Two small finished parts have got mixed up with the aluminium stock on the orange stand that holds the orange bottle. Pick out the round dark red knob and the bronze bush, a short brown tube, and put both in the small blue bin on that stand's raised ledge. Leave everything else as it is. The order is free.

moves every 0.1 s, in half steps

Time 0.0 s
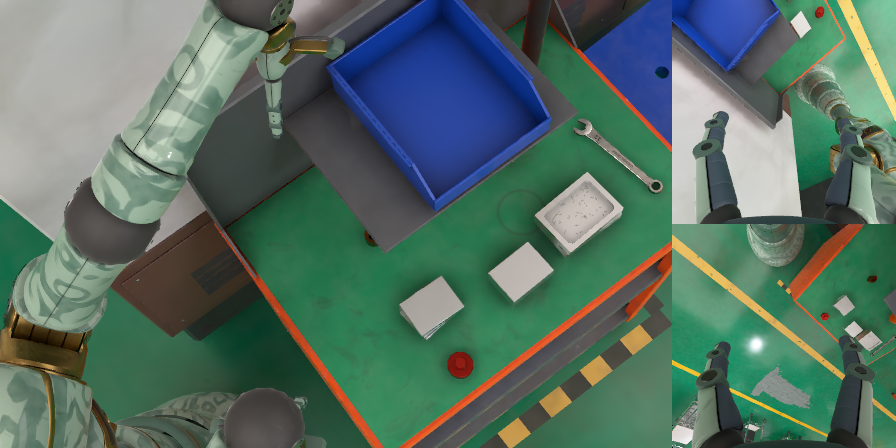C570 R460744276500600500516500599083t500451596i500549597e419713230 L461717363500600500484500401083t500550596i500451597e422705325

R498498498 L495498497t500499500i500501500
L497508497500498498500t500496501i500507502
R495500497 L498524498499494496500t500484504i500525504e508504474
R495500497 L499546496498488492500t500496501i500504501
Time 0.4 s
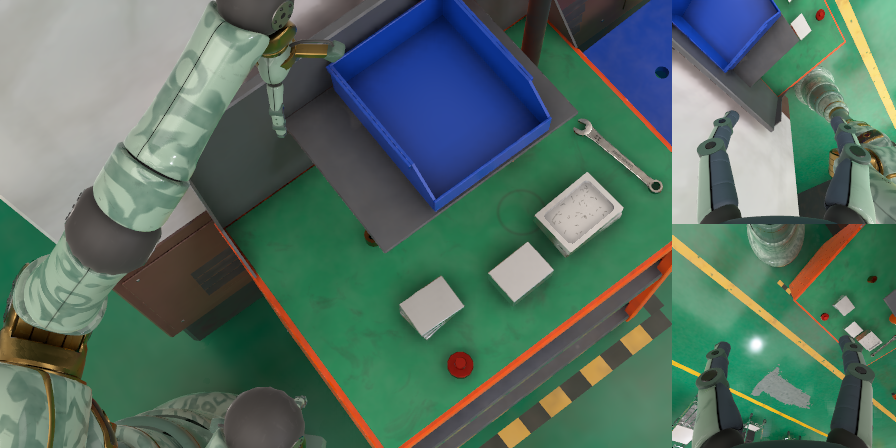C570 R460744276500600500516500599083t500451596i500549597e419713230 L461721363502600499487500401066t500541599i500463600e422705322

L503568493499482488500t500485502i500522501
L507588492498476484500t500504497i500494496
L510600492496470482500t500503498i500494497e513514450
L512606491496468482500t500503497i500491497e515518456
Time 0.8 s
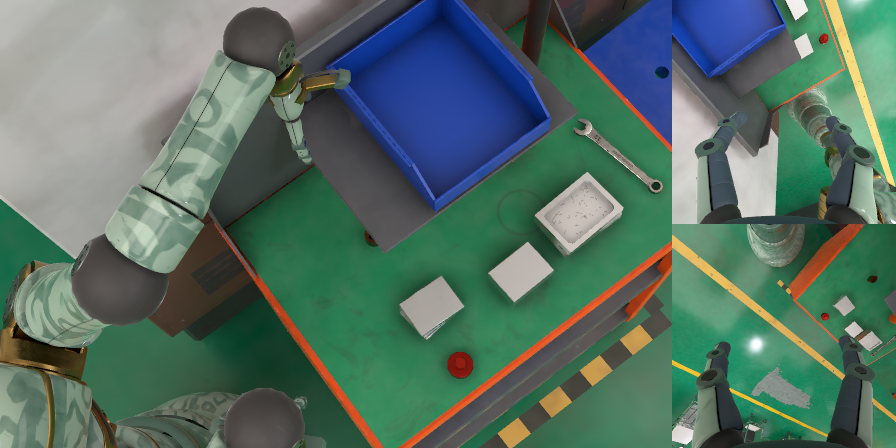C570 R460744276500600500516500599083t500451596i500549597e419713230 L464740362514599499505498400067t500541597i500463598e424707311

L512608489498468482500t500492500i500510500e520522461
L512610489498468484500t500478499i500531496e523526466
L508610490498470484500t500491500i500509500e525526474
L502610491498470484500t500484497i500520495e524526480
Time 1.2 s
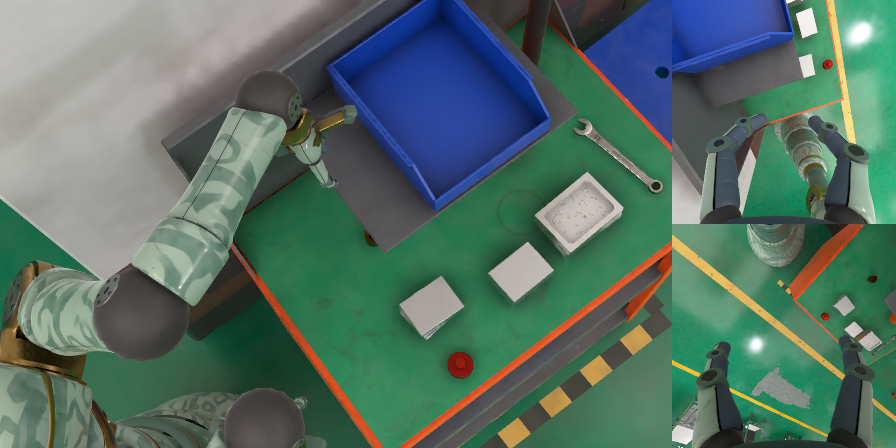C570 R460744276500600500516500599083t500450596i500549597e419713230 L467764360525597502527495404034t500526597i500480597e428712304

L497610495500472484500t500506499i500490500e524526487
L491610498504474483500i500489500e525526494
L484608502507476484500t500506500i500489501e526524505
L474606504507480484500t500503500i500493500e528524516
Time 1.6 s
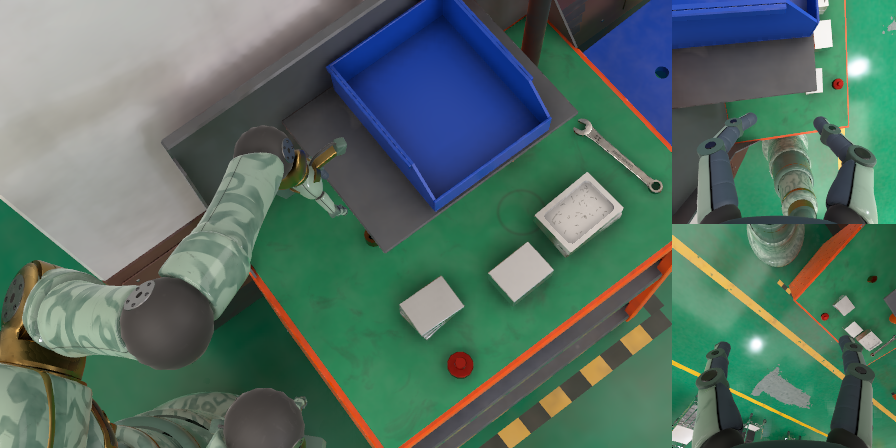C570 R460744276500600500516500599083t500450596i500549597e419713230 L466785360535593509543493410045t500529596i500473597e433716302

L468606505509484484500
L467606507511486483500
L469606507513488485500
L473606508515492484500
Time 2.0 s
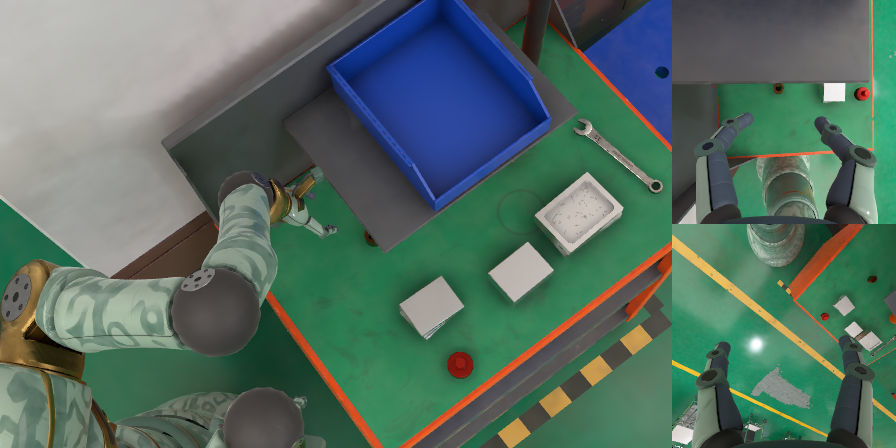C570 R460744276500600500516500599083t500451596i500549597e419713230 L459808362543588520551494414048t500530596i500471597e442727307

L477606507516496482500
L485608505518498482500
L494608501518500482500
L503606497516500482500e507644476
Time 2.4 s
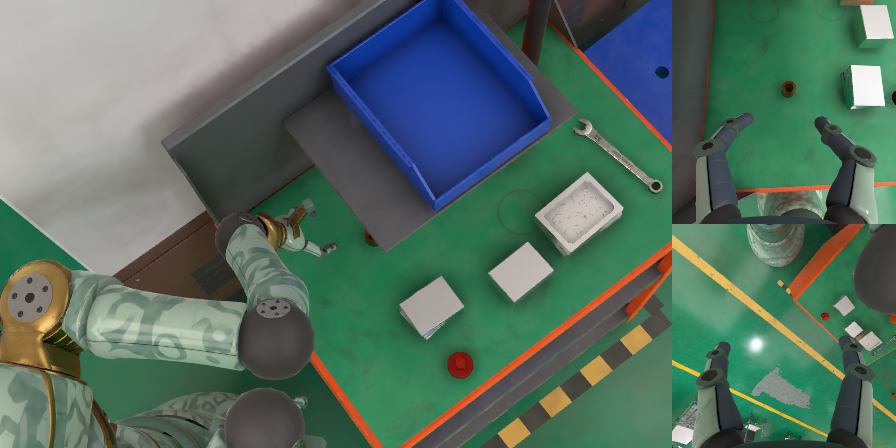C570 R460744276500600500516500599083t500451596i500549597e419713230 L457831363553579531552499415049t500530596i500471597e452755306

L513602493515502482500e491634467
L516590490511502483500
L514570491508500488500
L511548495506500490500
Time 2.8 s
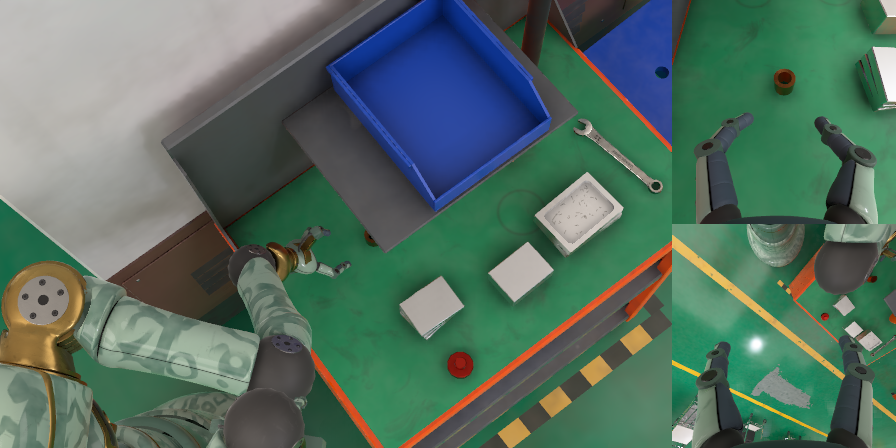C570 R460744276500600500516500599083t500451596i500549597e419714230 L460852362562569537552500414049t500530596i500471597e449779302

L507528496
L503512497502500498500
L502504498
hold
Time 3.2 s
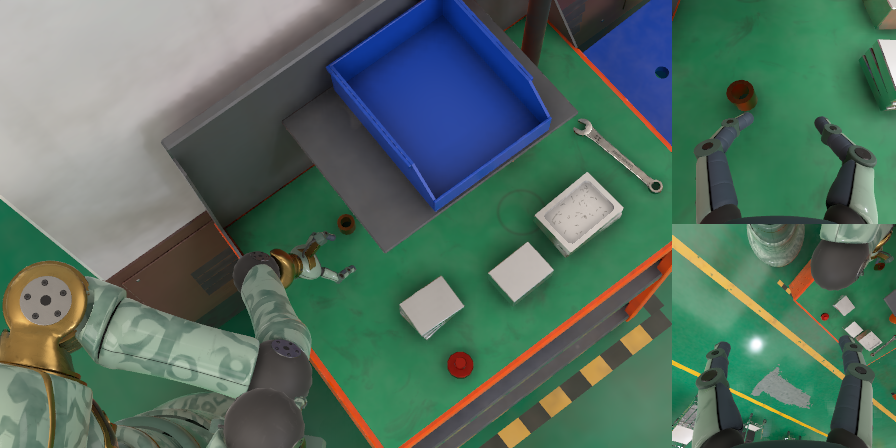C570 R460744276500600500516500599083t500451596i500549597e419714230 L462855361563568538551500414049t500530596i500471597e448783301

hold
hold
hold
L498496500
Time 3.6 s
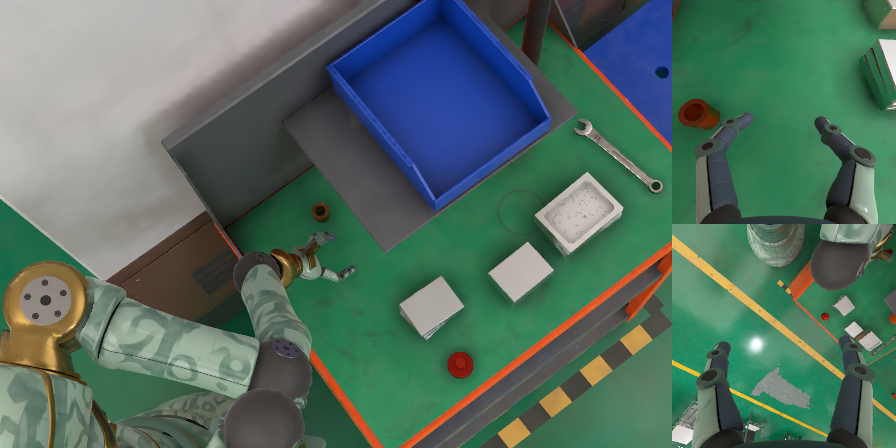C570 R460744276500600500516500599083t500450596i500549597e419714230 L462855361563568538551500414049t500530596i500471597e448783301

L496494499
hold
hold
L498496502t500499500i500501500
L494490510502502500500
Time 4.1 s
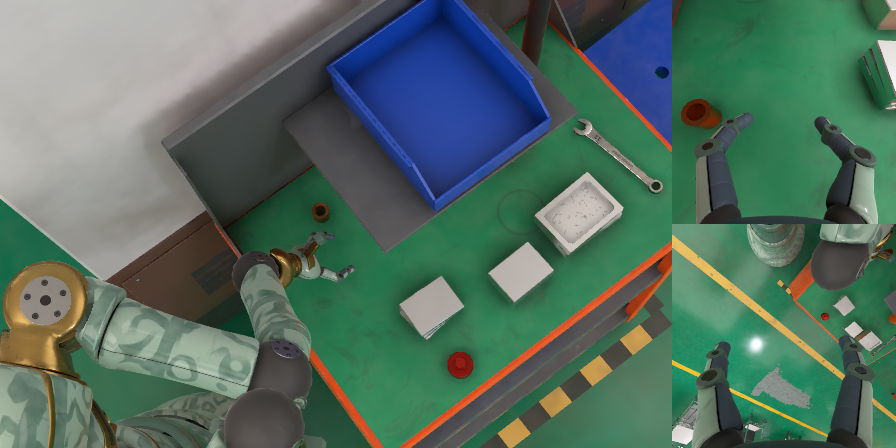C570 R460744276500600500516500599083t500450596i500549597e419714230 L461854361563568538551500414048t500530596i500471597e448782301

L488480521502502502500
L479468533503500505500
L468456542504498507500e504494509
L453446539505490511500e503488505
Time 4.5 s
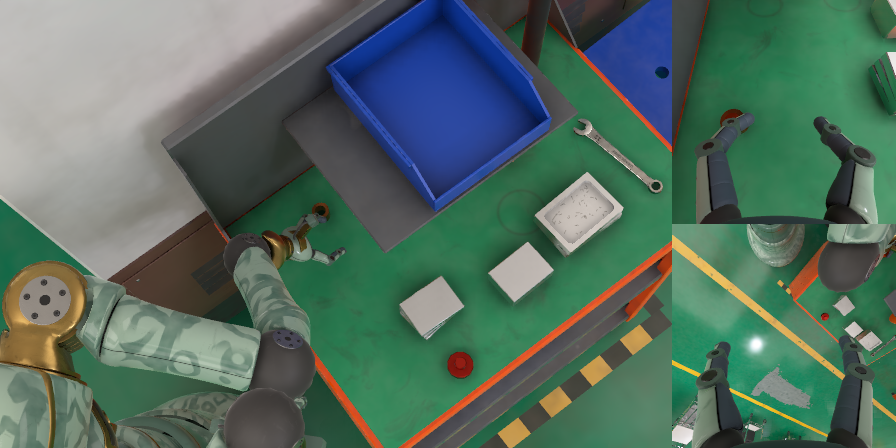C570 R460744276500600500516500599083t500450596i500549597e419713230 L457848368561569539551504414047t500530596i500471597e449781304

L441444531503482512500
L445472520501474504500
L455512510499470496500
L467552497497474488500e484548493
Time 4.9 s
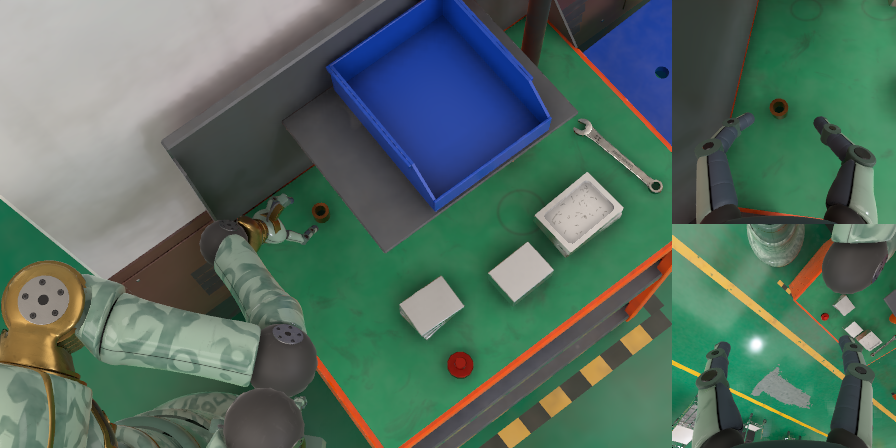C570 R460744276500600500516500599083t500450596i500549597e419713230 L448842373552571548563507422047t500529596i500471597e450779305

L479576490497482486500e472570486
L505570505498490490500e474562495
L526552527e481546506
L530534532500498498500e483536508
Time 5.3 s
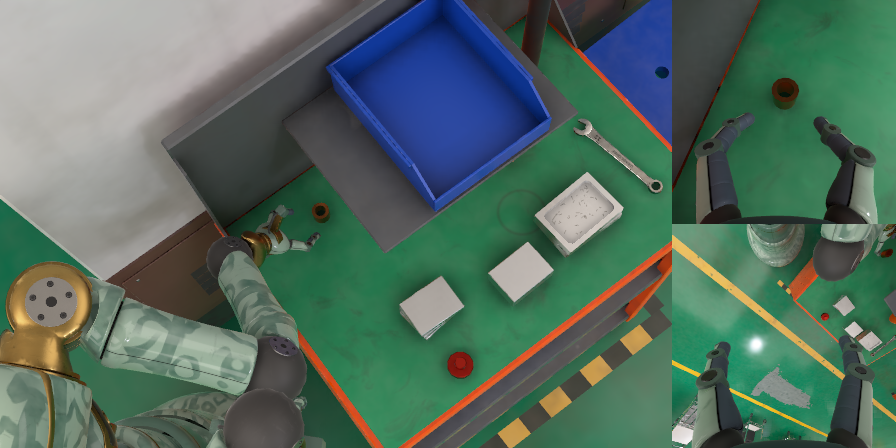C570 R460744276500600500516500599083t500450596i500549597e419713230 L447857375551568553572500430047t500529596i500471597e445792305

L524520525e487528505
L516512517e493516506
L511508512
L506504507
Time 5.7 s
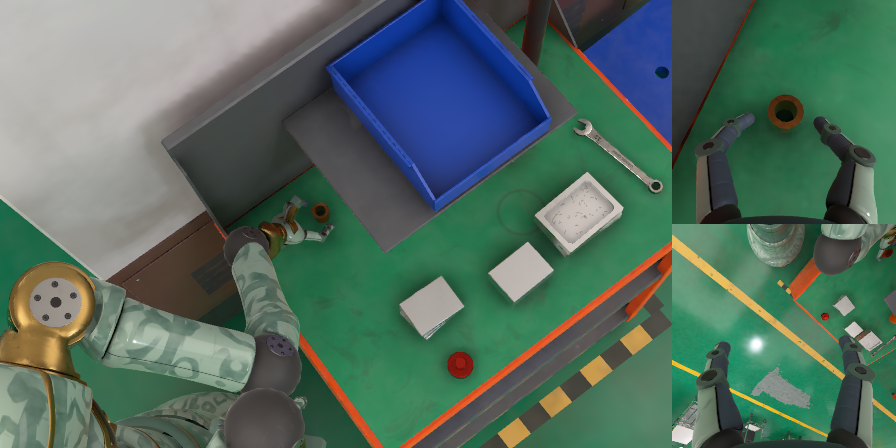C570 R460744276500600500516500599083t500450596i500549597e419713230 L451861379551568553572500431047t500529596i500471597e443797306

hold
hold
hold
Lt500489500i500512500
hold
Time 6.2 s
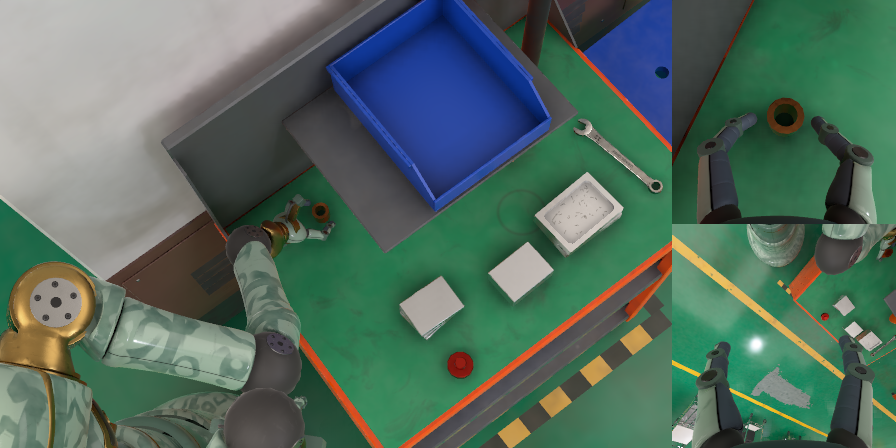C570 R460744276500600500516500599083t500450596i500549597e419713230 L452861380551568553572500431037t500524596i500476597e443797307

Lt500488500i500512500
Lt500498499i500504499
Lt500495499i500507498
hold
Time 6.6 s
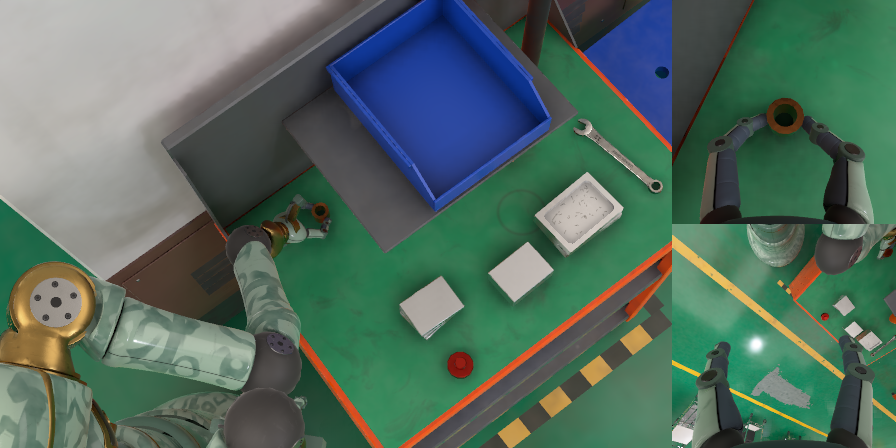C570 R460744276500600500516500599083t500450596i500549597e419713230 L452861380551568553572500431024t500518596i500483596e443797307

Lt500495499
Li500506499
hold
hold
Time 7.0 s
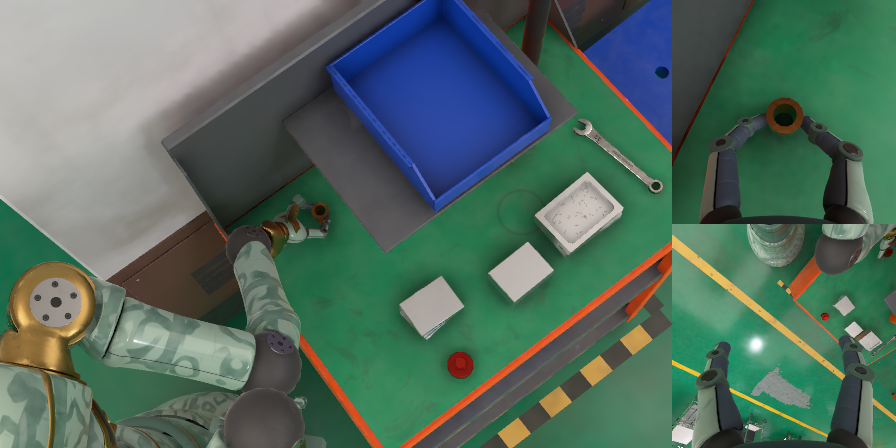C570 R460744276500600500516500599083t500450596i500549597e419713230 L452861380551568553572500431023t500518596i500483597e443797307

L492486493
L493474487
L514468480497502495500
L539470475495506489500
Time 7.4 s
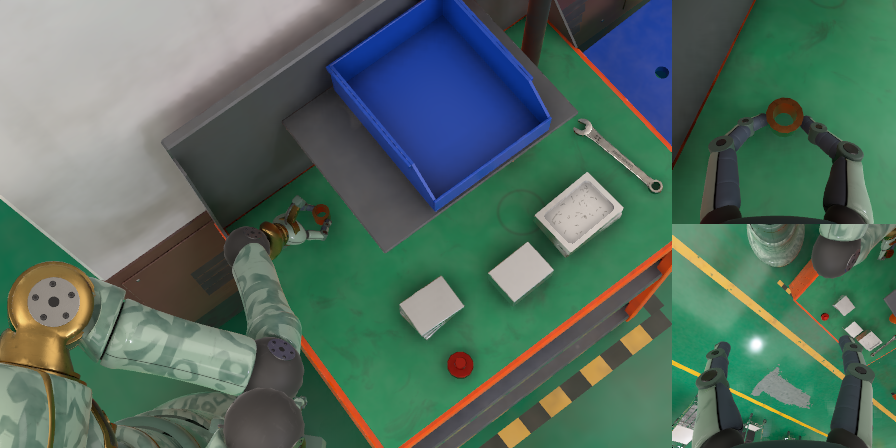C570 R460744276500600500516500599083t500450596i500549597e419713230 L454856377553567551571497430023t500518596i500483597e444794305

L567478469492508483500
L588486462491508479500
L595488456491508477500e510472490
L594490454491510477500
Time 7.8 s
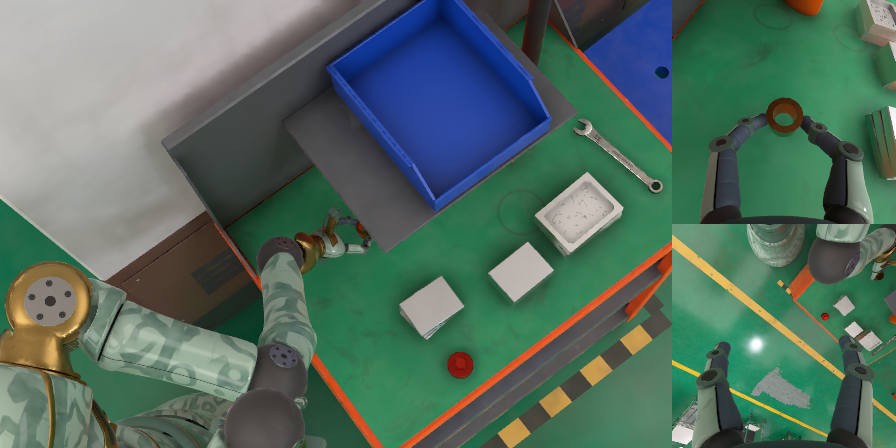C570 R460744276500600500516500599083t500450596i500549597e419714230 L473853369566561543565482426023t500518596i500483597e446788301

L593490451491512479500
L591488449492510481500
L589488447494510483500
L588486446494512483500e501490496
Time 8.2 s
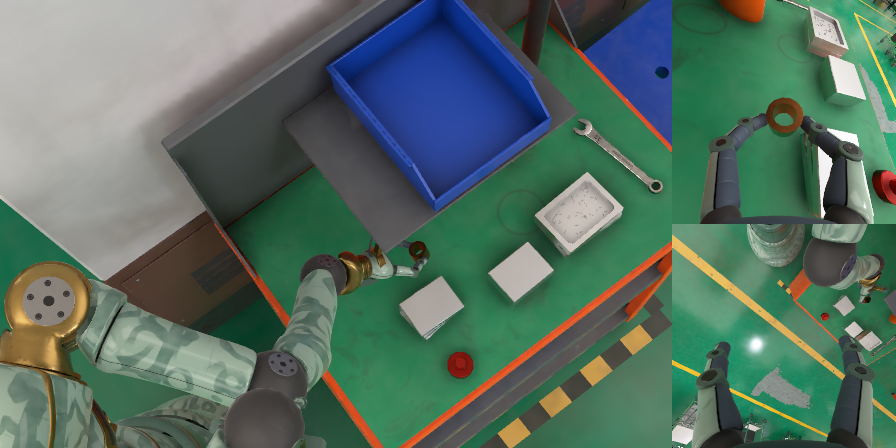C570 R460744276500600500516500599083t500450596i500549597e419713230 L493851358577554534556470423023t500518596i500483597e446786299

L588482444495512485500e504488499
L588478444497512484500e502492500
L586472444499512486500
L583464449500512490500
